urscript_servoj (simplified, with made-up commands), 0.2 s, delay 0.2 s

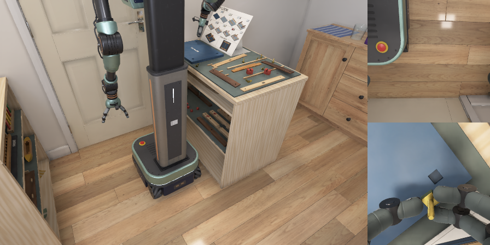R joints 9 46 59 59 -73 12, 443 -572 875, 15 16 -98, 79 -61 2, 8, tips 0 -14 130, 12 13 131, -12 9 131. L joints -32 4 66 0 -35 -89, 81 284 609, -1 6 -100, 3 100 6, 126, tips 0 75 145, 12 -74 147, -12 -74 147. Torso joints 857. Base. Camera -1114 497 1480, 67 -40 -62, -51 -86 0
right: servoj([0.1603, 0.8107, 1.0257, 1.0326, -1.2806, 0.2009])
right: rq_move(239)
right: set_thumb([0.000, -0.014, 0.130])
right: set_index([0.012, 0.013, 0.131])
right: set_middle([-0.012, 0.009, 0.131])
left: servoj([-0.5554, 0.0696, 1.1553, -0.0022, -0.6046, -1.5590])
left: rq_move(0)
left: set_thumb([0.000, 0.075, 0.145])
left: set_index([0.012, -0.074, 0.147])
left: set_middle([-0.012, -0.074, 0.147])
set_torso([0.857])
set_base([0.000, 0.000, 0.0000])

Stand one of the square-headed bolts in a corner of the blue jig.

right: servoj([0.1544, 0.8140, 1.0310, 1.0378, -1.2785, 0.2028])
right: rq_move(255)
right: set_thumb([0.000, -0.009, 0.127])
right: set_index([0.012, 0.006, 0.127])
right: set_middle([-0.012, 0.007, 0.131])
left: servoj([-0.5575, 0.0694, 1.1563, -0.0029, -0.6016, -1.5583])
set_base([0.042, -0.004, -0.0182])
